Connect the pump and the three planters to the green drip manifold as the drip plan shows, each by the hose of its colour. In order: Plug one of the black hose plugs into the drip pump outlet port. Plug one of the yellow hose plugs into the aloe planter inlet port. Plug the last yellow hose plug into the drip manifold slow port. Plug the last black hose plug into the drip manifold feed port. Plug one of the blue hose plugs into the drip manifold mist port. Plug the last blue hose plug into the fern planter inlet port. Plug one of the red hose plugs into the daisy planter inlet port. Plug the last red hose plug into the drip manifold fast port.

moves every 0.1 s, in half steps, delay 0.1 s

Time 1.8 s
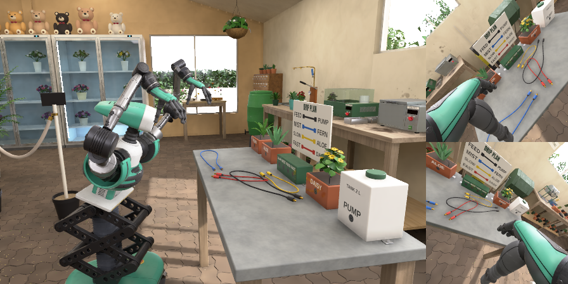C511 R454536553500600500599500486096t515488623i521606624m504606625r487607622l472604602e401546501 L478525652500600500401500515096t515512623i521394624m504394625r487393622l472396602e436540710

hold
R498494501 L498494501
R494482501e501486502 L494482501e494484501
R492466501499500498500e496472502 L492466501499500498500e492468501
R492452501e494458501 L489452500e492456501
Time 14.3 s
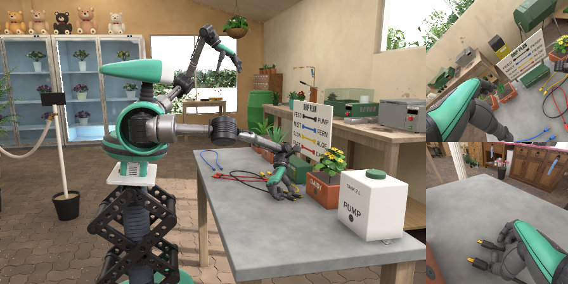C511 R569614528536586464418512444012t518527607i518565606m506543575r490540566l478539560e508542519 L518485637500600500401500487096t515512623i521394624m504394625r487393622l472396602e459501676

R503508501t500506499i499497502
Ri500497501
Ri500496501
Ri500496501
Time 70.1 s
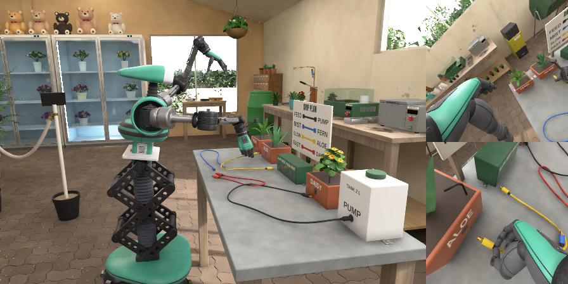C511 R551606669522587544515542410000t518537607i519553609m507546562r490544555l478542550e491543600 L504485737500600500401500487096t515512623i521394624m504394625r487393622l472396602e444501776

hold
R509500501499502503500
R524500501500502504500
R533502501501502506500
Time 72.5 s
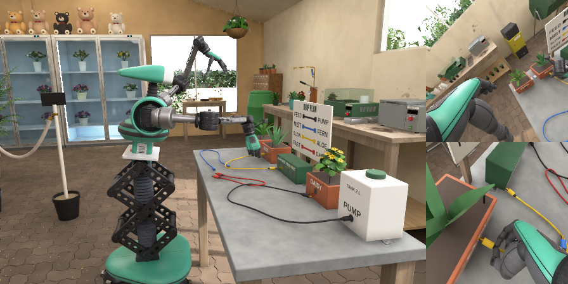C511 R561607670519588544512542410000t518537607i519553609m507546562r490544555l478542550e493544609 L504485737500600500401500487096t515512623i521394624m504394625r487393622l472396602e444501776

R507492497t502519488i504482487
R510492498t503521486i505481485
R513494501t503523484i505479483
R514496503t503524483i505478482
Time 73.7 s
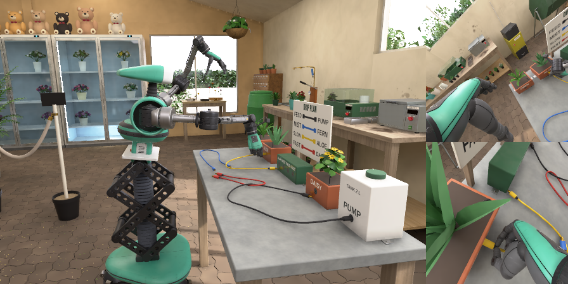C511 R564606670519588543511542410000t516538607i519553609m507546562r490543556l478542550e493544612 L503485737501600500401501487096t515512623i521394624m504394625r487393622l472396602e444501776

hold
R507498501500500500500e499490503
R502500499t504516490i504485487m500499503r500499502l500499501
R500500500t502502496i501500495m500500504r500498506l501499503
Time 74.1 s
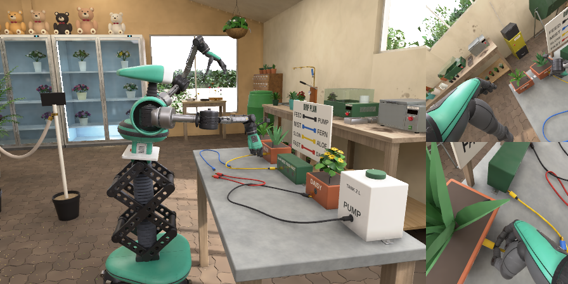C511 R564606670519588543511542410000t517537607i519553609m507545563r490543556l478542551e493543612 L504485737500600500401500487096t515512623i521394624m504394625r487393622l472396602e444501777

Rt501491499i499512498m500499509r500499506l501498506
Rt500489501i498513500m500499505r500499507
R499494498t500489502i498512501r500499505
R485476496t500496501i499504501m499499504l500500502
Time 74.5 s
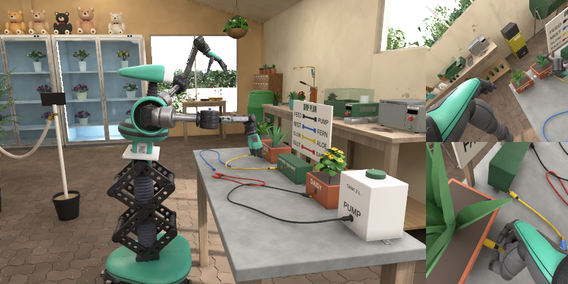C511 R564606670519588543511542410013t517527607i517567608m507544570r490541565l479540557e493543612 L504485737500600500401500487096t515512623i521394624m504394625r487393622l472396602e444501777

R472452490497500499500
R465434469487508495500i500499500m500500503l500500502
R466434445476516489500
R486460421470522487500e492468466
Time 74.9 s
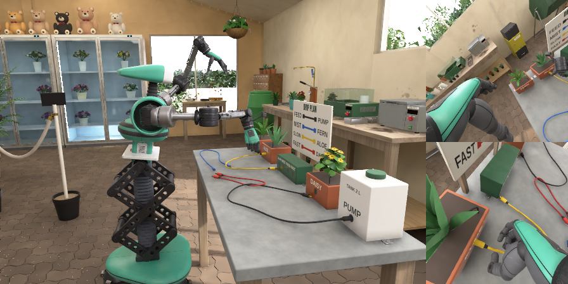C511 R558594664525590534508534406014t517527607i517567608m506543574r490540566l478540559e492537604 L504485737500600500401500487096t515512623i521394624m504394625r487393622l472396602e444501777

R508494407468522487500i500499500l500499501e495482478
R523522401467522488500e496496486
R528536403467522488500
R526542415467522490500
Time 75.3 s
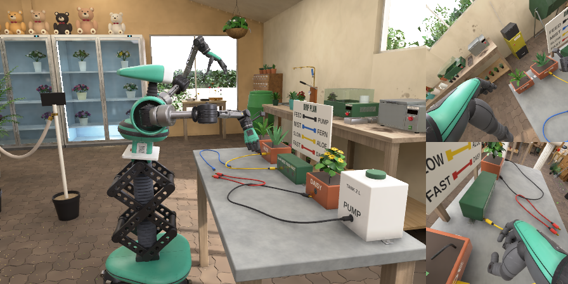C511 R562597643537592509495511401013t517527607i517567608m506543574r490540566l478539560e491536601 L504486737500600500401500487096t515512623i521394624m504394625r487393622l472396602e444501777

R521544428471520493500
R516540445481514495500
R511532460489508496500
R506518478
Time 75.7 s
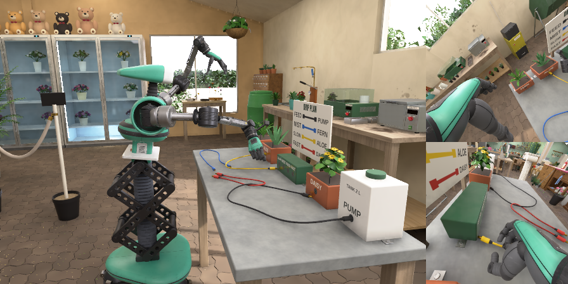C511 R566604630541591491485497401013t517527607i517567608m506543574r490540566l478539560e492541603 L504485737500600500401500487096t515512623i521394624m504394625r487393622l472396602e444501777

hold
hold
hold
hold
R502510490
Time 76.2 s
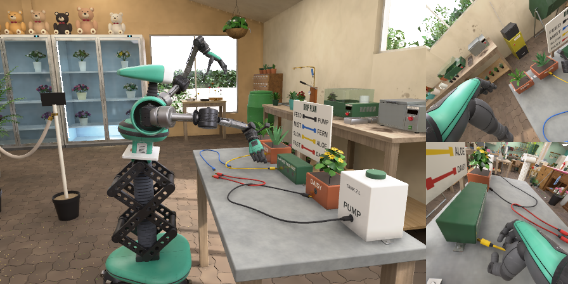C511 R566605629541591490485497401013t517527607i517567608m506543574r490540566l478539560e492541602 L504485737500600500401500487096t515512623i521394624m504394625r487393622l472396602e444501777

R507522482
R508528477
R506528484
R504524489
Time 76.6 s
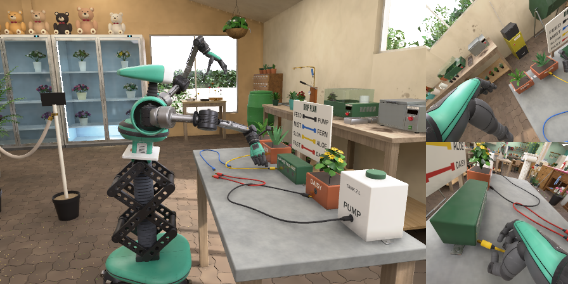C511 R567611625541591490485497401013t517527607i517567608m506543574r490540566l478539560e491544602 L504485737500600500401500487096t515512623i521394624m504394625r487393622l472396602e444501777

R502522495
R501518497e504502509
R500514500498502501500e503500512
hold
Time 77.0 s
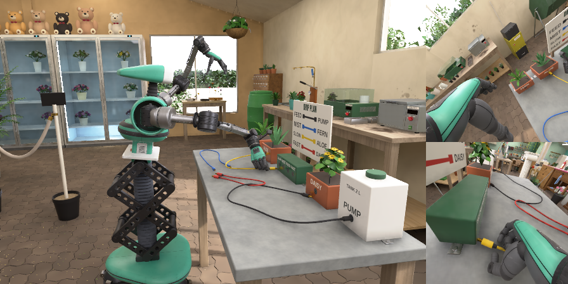C511 R568614625541591490484496401013t518527606i517567608m506543574r490540566l478539560e492545603 L504485737500600500401500487096t515512623i521394624m504394625r487393622l472396602e444501777

R498504501500500500500
Rt499500500
Rt500504500i501495500
hold
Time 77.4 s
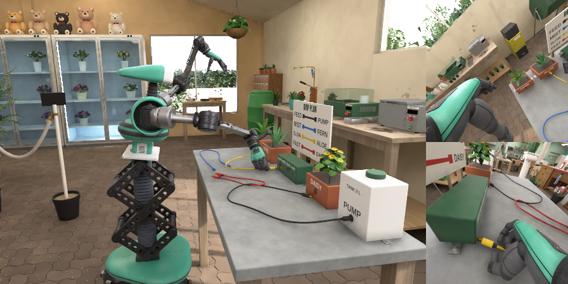C511 R568614625541591490484496401012t518528606i517565608m506543574r490540566l478539560e492545603 L504485737500600500401500487096t515512623i521394624m504394625r487393622l472396602e444501776

Ri501495500
Rt499503500i500495500
Ri500495500
Rt499502500i500495500
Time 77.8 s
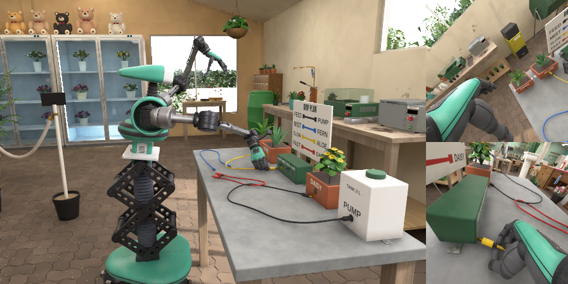C511 R568614625541591490484496401004t518532606i518559608m506543574r490540566l478539560e492545603 L504485737500600500401500487096t515512623i521394624m504394625r487393622l472396602e444501776

Rt499503501i500495500
Rt500504501i501495500
Ri501495499
Rt499499499i500499499
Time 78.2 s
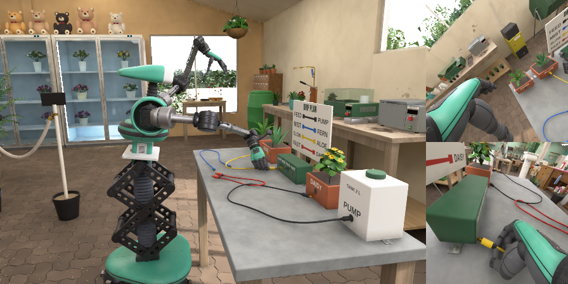C511 R568614625541591490484496401000t518535607i519554609m506543574r490540566l478539560e492545603 L504485737500600500401500487096t515512623i521394624m504394625r487393622l472396602e444501776

Rt500508495i501491494m500500498r500500499l501501499
Rt502517490i504484488m500500497r500500497l501500497
Rt503522486i505480484m500500497l501500497
Ri505480485m500500497r500500497l501500497
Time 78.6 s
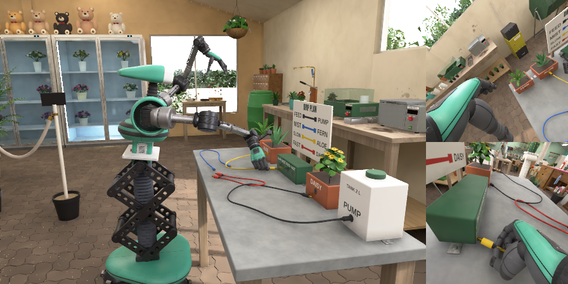C511 R568615625541591490484496401000t518536605i519552607m507543571r490540563l479539557e492545603 L504485737500600500401500487096t515512623i521394624m504394625r487393622l472396602e444501776

Rt502517491i504483489m500500497r500500497l501501497
Rt501513493i503487492m500500497r500500497
R498494501t501511495i503489494m500500497r500500497l500500498
R494480501t501513493i503486491m500500497r500501497l500500498
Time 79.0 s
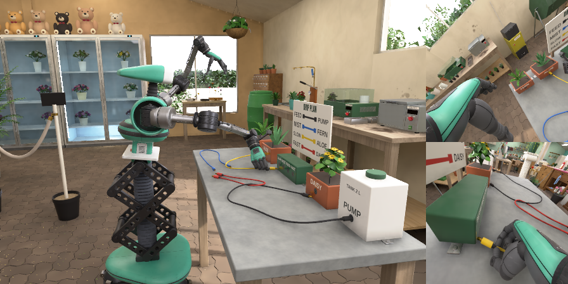C511 R567614625541591490484496401000t518536606i519553608m507544568r490540560l479540554e492545603 L504485737500600500401500487096t515512623i521394624m504394625r487393622l472396602e444501776

R489466500i503487491m500500497l500500498
R484456503t501511495i502489493m500500497r500501498l500501498
R486462504
R492478501m500501498r499501499l500501499
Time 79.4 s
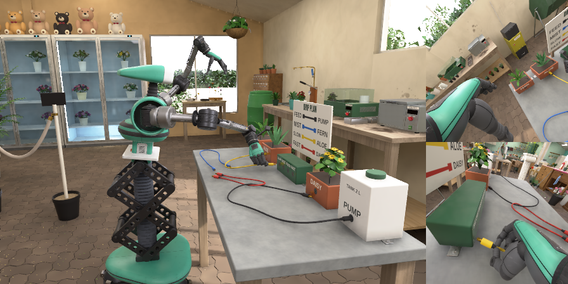C511 R565606625541591490484496401000t518536606i520553608m507544564r491541557l479541551e491541599 L504485737500600500401500487096t515512623i521394624m504394625r487393622l472396602e444501776

Rl500501499
hold
Rr500502499
hold
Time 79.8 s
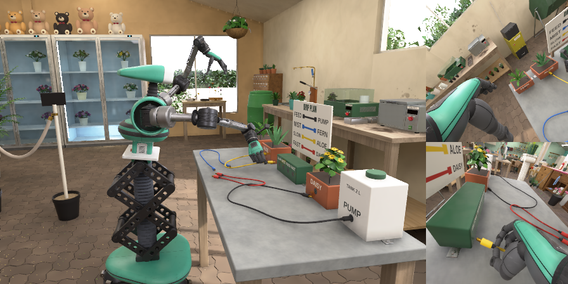C511 R565606625541591490484496401000t518536606i520553608m507545563r490542556l478542551e491541599 L504485737500600500401500487096t515512623i521394624m504394625r487393622l472396602e444501776

hold
hold
R497500493504492500500
R494500485512482502500
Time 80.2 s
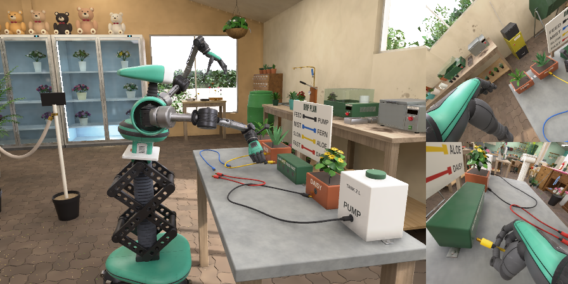C511 R564606624541591493488498401000t518536606i520553608m507545563r490543556l478542551e491541598 L504486737500600500401500487096t515512623i521394624m504394625r487393622l472396602e444501776

R490498476518474501500
R490496472520470502500
R494496470520468502500t501512494i502488492
R497498468519470503500t500511494i501489493e463488433
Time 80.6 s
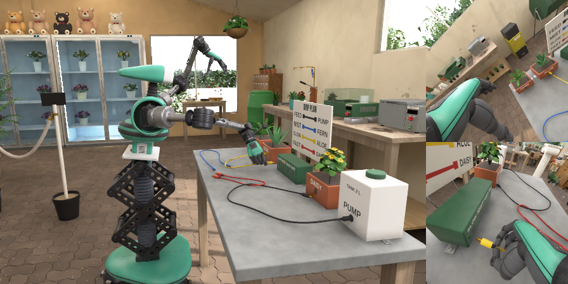C511 R563606620539591515509512401000t518536606i519553608m507545563r490543556l478542550e484539582 L504485737500600500401500487096t515512623i521394624m504394625r487393622l472396602e444501776

R502500469512478503500t501512494i502488492
R507500471506488504500
R505500481503496501500t501511494i502488493
Ri502489493
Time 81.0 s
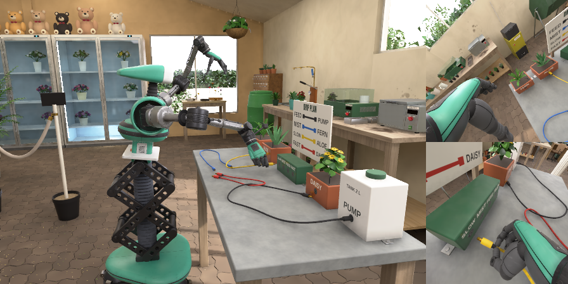C511 R563607615535591522516517403000t518536606i519553608m507545563r490543556l478542550e480538575 L504485737500600500401500487096t515512623i521394624m504394625r487393622l472396602e444501777

hold
hold
R511498500500494496500
R519498498501488493500
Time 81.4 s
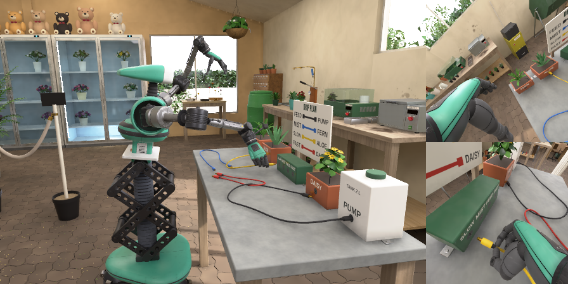C511 R564606615536590522518517403000t518536606i519553608m507545563r490543556l478542550e480538575 L504485737500600500401500487096t515512623i521394624m504394625r487393622l472396602e444501777

R516498497
hold
hold
R498500501
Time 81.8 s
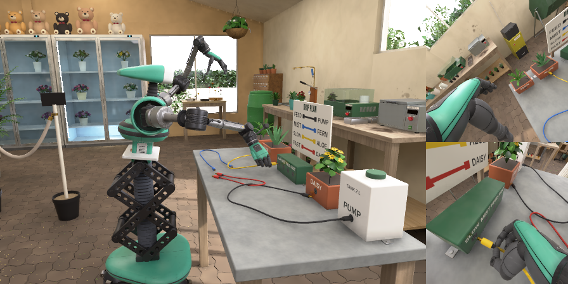C511 R566606615537590524522517404000t518536606i519553608m507545563r490543556l478542550e479538575 L504485737500600500401500487096t515512623i521394624m504394625r487393622l472396602e444501777

hold
hold
R500500500501500497500
hold
R504498500502498499500
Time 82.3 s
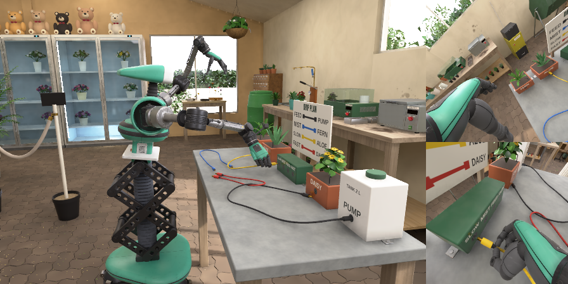C511 R566607615538589525522517404000t518536606i519553608m507545563r490543556l478542550e479538574 L504485737500600500401500487096t515512623i521394624m504394625r487393622l472396602e444501777

R509498501
R512498502
R510500502
R510498502
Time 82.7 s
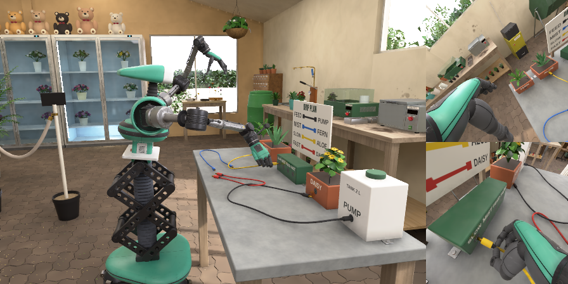C511 R568606615538589526522518404000t518536606i519553608m507545563r490543556l478542550e480539576 L504485737500600500401500487096t515512623i521394624m504394625r487393622l472396602e444501777

R511498504
R513496505t501512494i502488492
R516496506t501514492i503486490
R520496507t502516490i503484488
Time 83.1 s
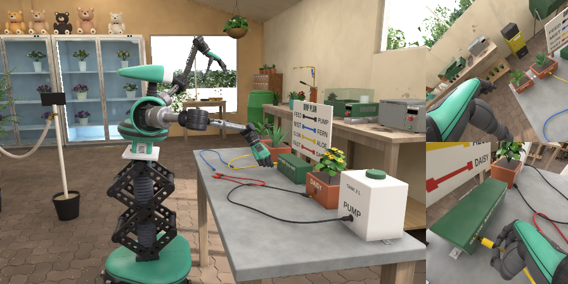C511 R569606615538589525522518404000t517536606i519553608m507545563r490543556l478542550e481539577 L503485737500600500401501487096t515512623i521394624m504394625r487393622l472396602e444501776

R523496508t503518489i504482487
R527496506t503520487i504480485
R529496507t504522486i505479483
R532494508
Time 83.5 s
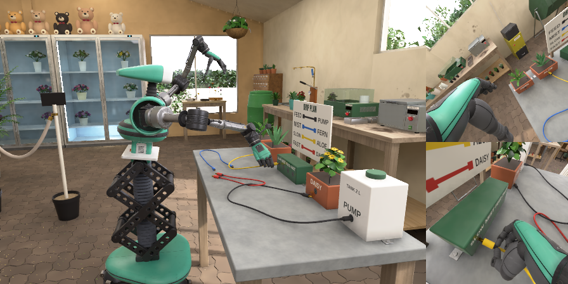C511 R571606616538589525522518404000t516537605i519553608m507545563r490543556l478542550e481539578 L503485737501600500401501487096t515512623i521394624m504394625r487393622l472396602e444501776

R528498510
hold
hold
R514494507
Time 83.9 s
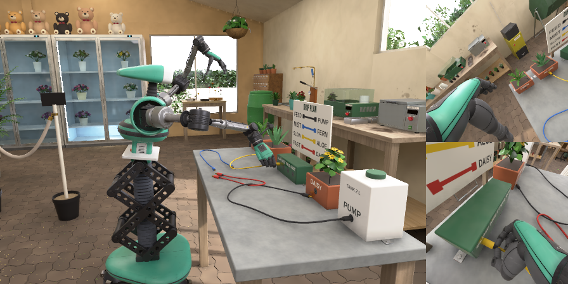C511 R572607616538589525522518404000t516537605i519553608m507545563r490543556l478542550e482540579 L503485737500600500401501487096t515512623i521394624m504394625r487393622l472396602e444501777

hold
hold
R508498503t504515492i503486489m500500502r500499502l500499501
R502500499500498500500t502502499i500501496m500499507r500498505l500499503
R500502500t502492502i499512499r500496507l501497506
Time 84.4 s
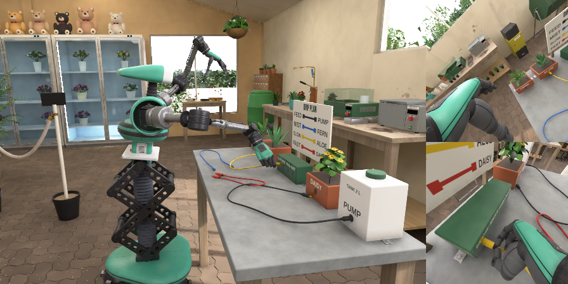C511 R572607616538589526523518404000t516537605i519556607m507544567r490542559l478540553e482540579 L504485737500600500401500487096t515512623i521394624m504394625r487393622l472396602e444501777

Rt502490502i498513500m500498505r500498507l501498507
Rt501489503i498511501m500500502
R497496499t500496500i499504501m499501505r500500502l500501503
R488480498r500500502
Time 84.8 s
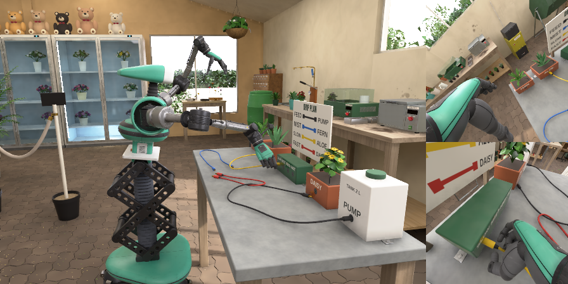C511 R572607616537589525523518404014t517526608i517568608m506543572r490540565l479539559e482540579 L504485737500600500401500487096t515512623i521394624m504394625r487393622l472396602e444501777

R477462497t500501499i500499500m500500503r500500501l500500501e488478481
R460444493e478470468
R446434491
R433434490
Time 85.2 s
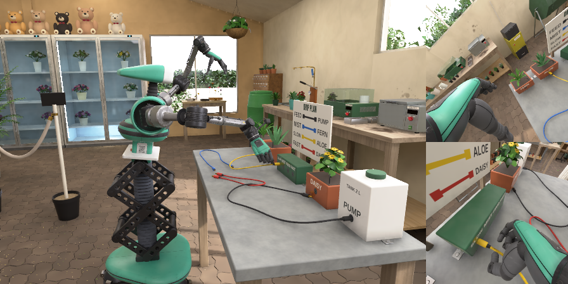C511 R565597615538589525523518404013t517527607i517567608m506543575r490540566l479539560e477535572 L504485737500600500401500487096t515512623i521394624m504394625r487393622l472396602e444501777

R425440488
R423450487
R425460488
R437470490
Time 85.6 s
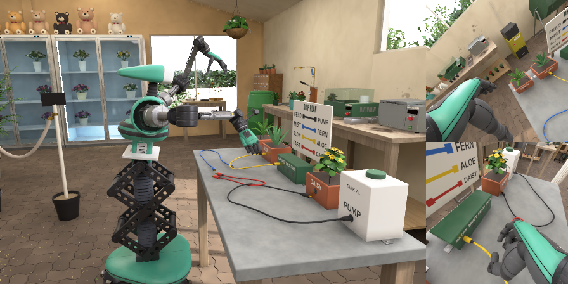C511 R549586613538589525523518404013t517527607i517567608m506543575r490540566l479539560e468533563 L504485737500600500401500487096t515512623i521394624m504394625r487393622l472396602e444501777

R451480493e470492476
R472490497
hold
R498500501
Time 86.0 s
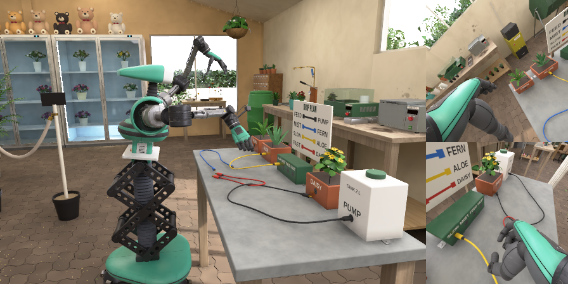C511 R543584612538589525523518404013t517527607i517567608m506543575r490540566l479539560e464532559 L504485737500600500401500487096t515512623i521394624m504394625r487393622l472396602e444501777

hold
hold
B500497500
B500493500
